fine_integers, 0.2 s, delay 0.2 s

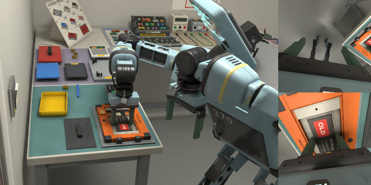R 417 -294 24, -1 0 -100, 92 -38 -1, 58. L 431 34 192, 0 0 -100, 0 -100 0, 110. Base. Camera 1082 621 713, -56 -70 -44, -80 59 8
41676,-29437,2394,-26074,-17440,54,5754,43079,3412,19238,31408,12,-6,11000,0,0,0

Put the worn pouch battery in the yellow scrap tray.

41803,-29627,4113,-26074,-17447,33,5262,43073,3416,19238,31408,11,-5,11000,3,0,0
